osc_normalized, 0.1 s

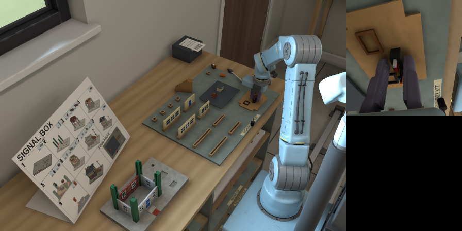R 339 -345 33, 0 0 -100, -100 2 0, 20. Base. Camera -74 863 1062, 43 -60 -68, -82 -58 0

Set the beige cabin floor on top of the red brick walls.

[0.002, -0.002, -0.001, 0.000, 0.000, 0.000, 0.81, 0.000, 0.000, 0.000]
